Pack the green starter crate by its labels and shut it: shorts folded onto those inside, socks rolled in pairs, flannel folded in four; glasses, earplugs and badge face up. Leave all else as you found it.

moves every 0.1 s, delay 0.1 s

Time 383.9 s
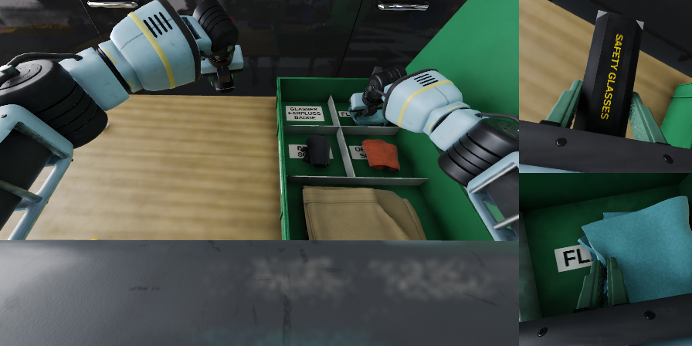C558 R597623397514588545599486498006e596560296 L471586392487584553597500524055e427543305 E500558

hold
hold
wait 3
R503500499499501501500
R504497499499501502500
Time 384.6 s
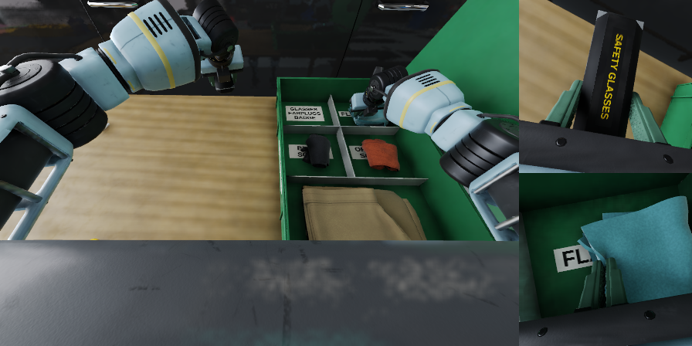C558 R597623397513588546599486498004e597560296 L471586392487584553597500524055e427543305 E500558

R505495500499500502500
R505492500500500502500
R505488500500500503500
R506484500500500503500
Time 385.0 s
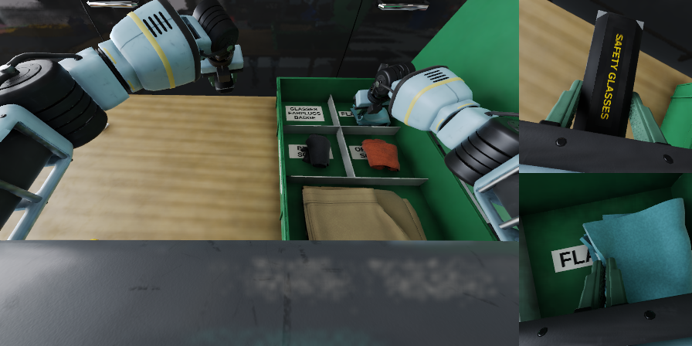C558 R599620396511589545599489497004e598559296 L471586392487584553597500524055e427543305 E500558

R507482500500500503500
R507483499500500504500
R506483500500500504500
R506485500500500503500
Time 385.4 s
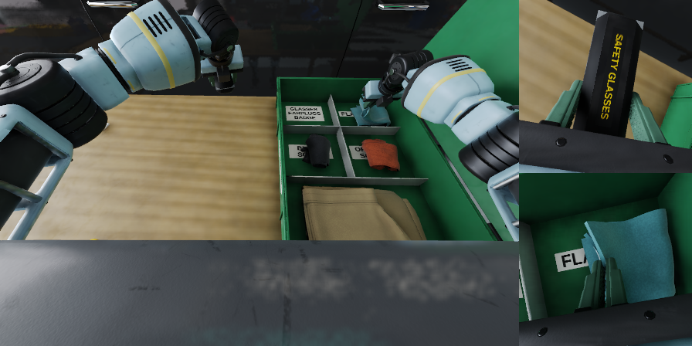C558 R602612396506589545600494498004e601556295 L471586392487584553597500524055e427543305 E500558

R504491500
R501497500
hold
hold
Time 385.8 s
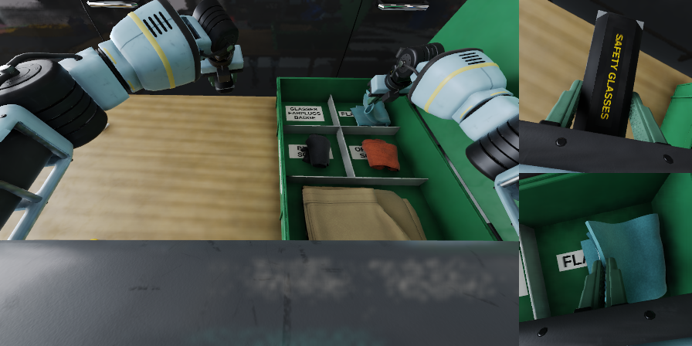C558 R604609396504589545600496498004e603554295 L471586392487584553597500524055e427543305 E500558

R501487500500500501500
R502473500500500502500
R503468499500500503500
R503470499500500503500
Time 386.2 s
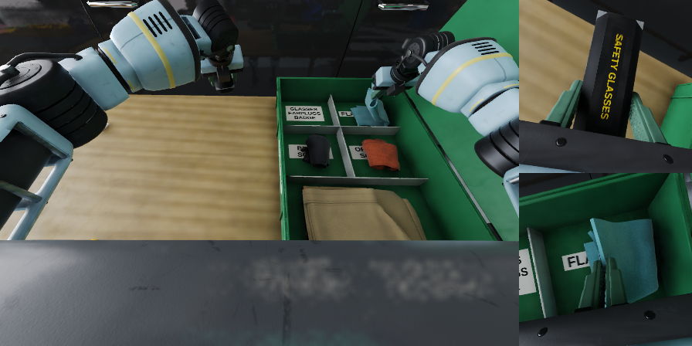C558 R604601396503589545600498498004e604552294 L471586392487584553597500524055e427543305 E500558

R499473500
R495475501
R494478500
R494478500
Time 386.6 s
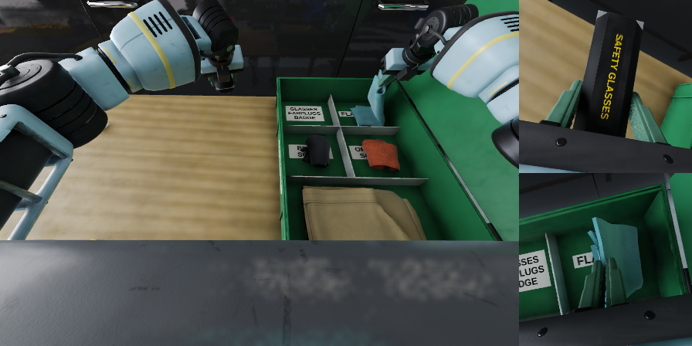C558 R603590396501589546600500498004e605546294 L471586392487584553597500524055e427543305 E500558

R495478500
R494477501
R494477501
R494477500
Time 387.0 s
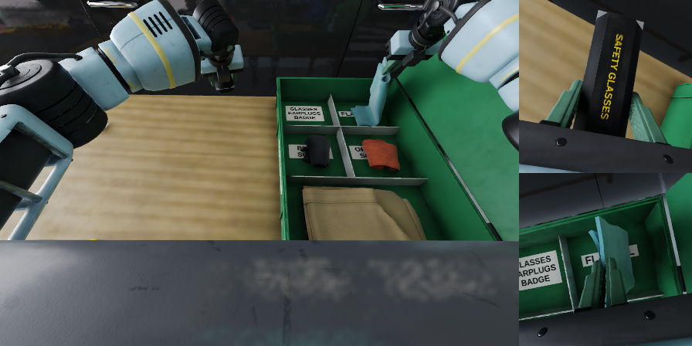C558 R601579397501589546600500498004e605542295 L471586392487584553597500524055e427543305 E500558

R491478500
R488478500
R487478501
R487477501
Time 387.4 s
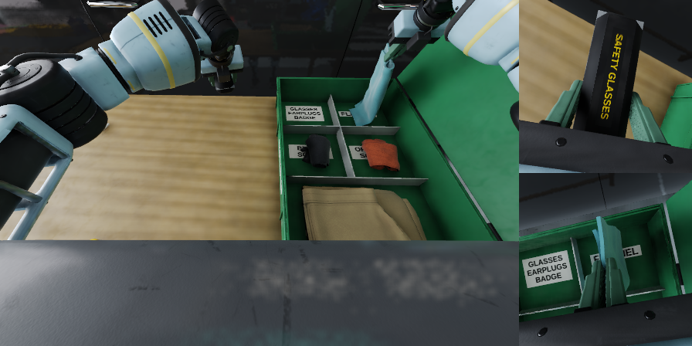C558 R597570397501589546600500498004e603537296 L471586392487584553597500524055e427543305 E500558

R487477500
R486478500
R483485501
R482493500
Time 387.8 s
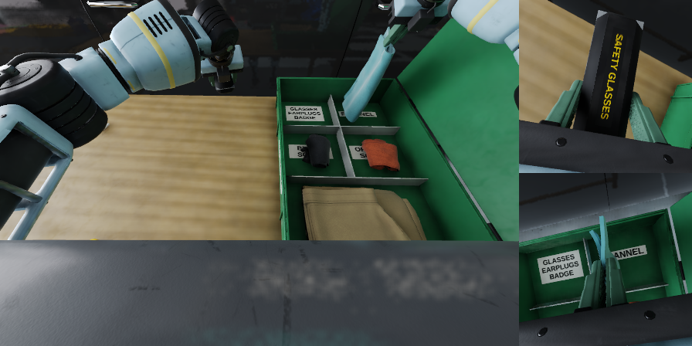C558 R591560397501589546600500498004e599531297 L471586392487584553597500524055e427543305 E500558

R480496501
R482495501
R489497500
hold
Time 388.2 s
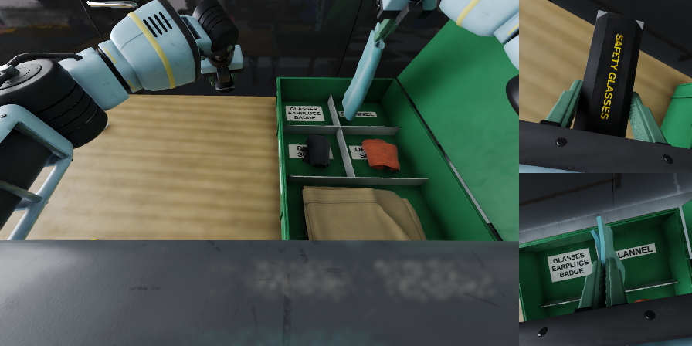C558 R583558397502589546600499498004e595530299 L471586392487584553597500524055e427543305 E500558

hold
R500500500
hold
hold
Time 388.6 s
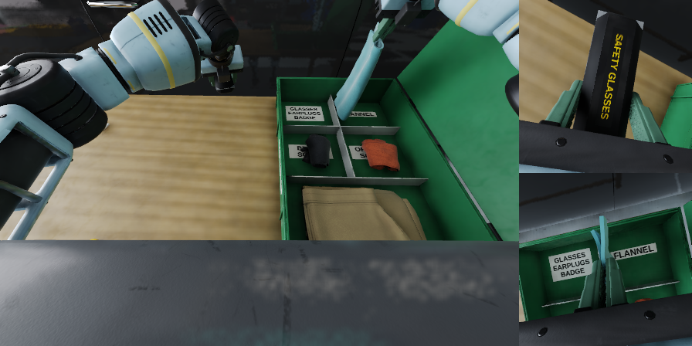C558 R582558397502589545600500498004e595530299 L471586392487584553597500524055e427543305 E500558

hold
R499499500
hold
hold
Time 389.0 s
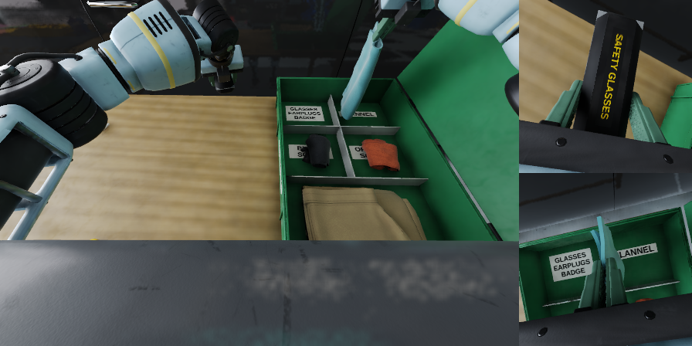C558 R582558397501589545600499498004e595530299 L471586392487584553597500524055e427543305 E500558

hold
hold
hold
hold
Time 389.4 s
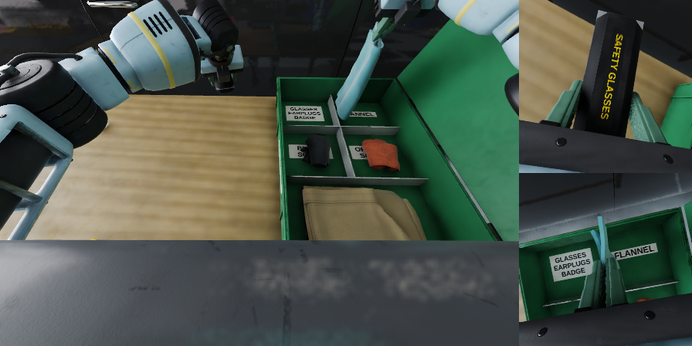C558 R582558397502589545600499498004e595530299 L471586392487584553597500524055e427543305 E500558

hold
hold
hold
hold
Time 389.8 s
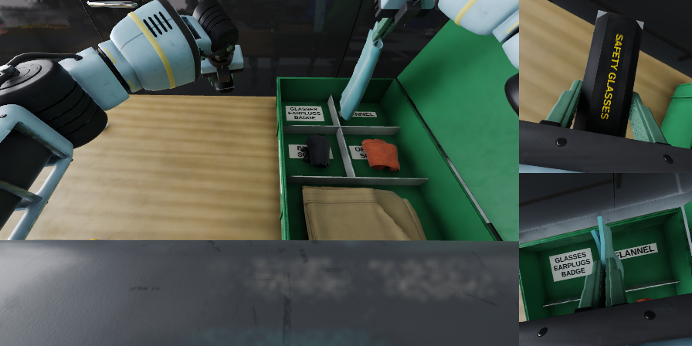C558 R582558397502589545600499498004e595530299 L471586392487584553597500524055e427543305 E500558

hold
hold
hold
hold
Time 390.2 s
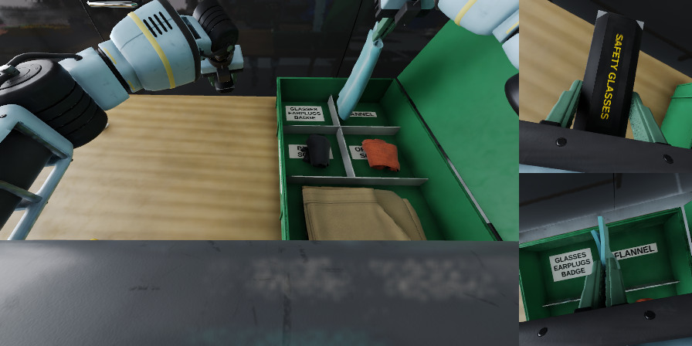C558 R582558397502589545600499498004e595530299 L471586392487584553597500524055e427543305 E500558

hold
hold
hold
hold
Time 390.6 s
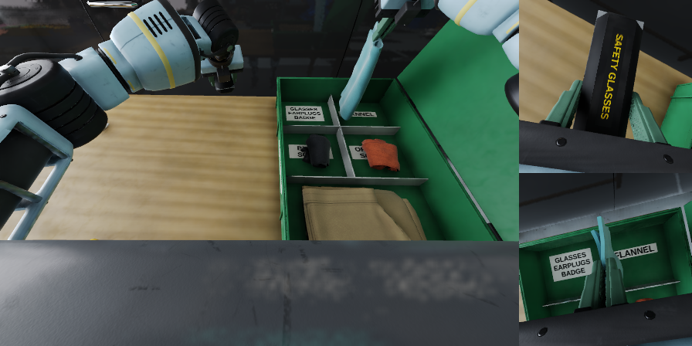C558 R582558397502589545600499498004e595530299 L471586392487584553597500524055e427543305 E500558

hold
hold
R503504500500500502500
R505509500
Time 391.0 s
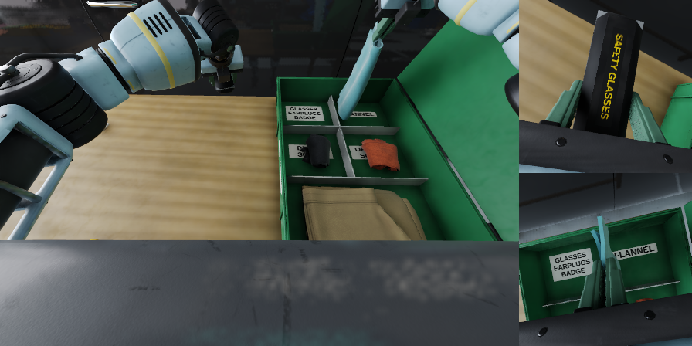C558 R582558397501589545600500498004e595530299 L471586392487584553597500524055e427543305 E500558

R506511500500500502500
R505509500501500503500
R510508499500500504500
R516507499500500504500
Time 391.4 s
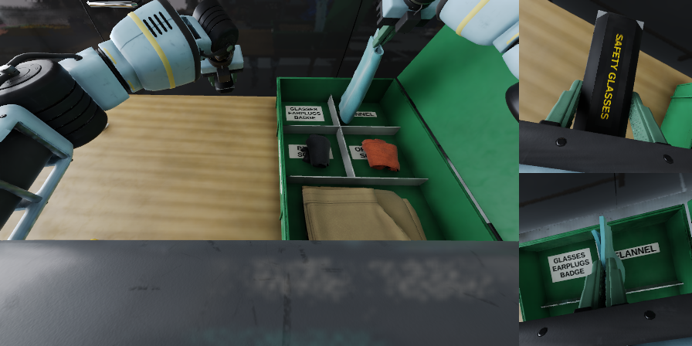C558 R585562397498589546600503498004e597532298 L471586392487584553597500524055e427543305 E500558

R518506500500500504500
R518506499500500503500
R519507499
R520509499
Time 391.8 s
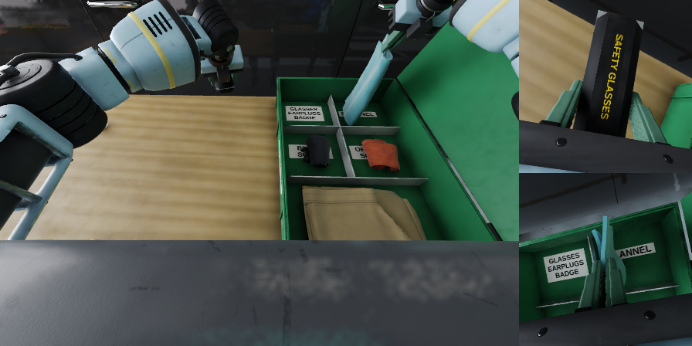C558 R593565397494589546600508498004e600534297 L471586392487584553597500524055e427543305 E500558

R520509499
R521508500500500499500
R521508500
R520509499500500499500
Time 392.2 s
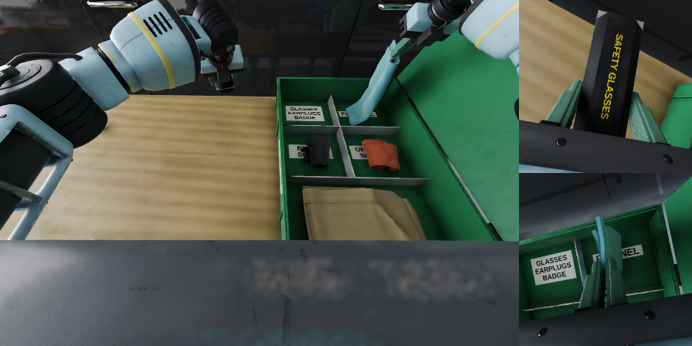C558 R602569397494589545600507498004e602535296 L471586392487584553597500524055e427543305 E500558

R520512499500500497500
R518515499500500494500
R517516500500500493500
R517515500500500493500
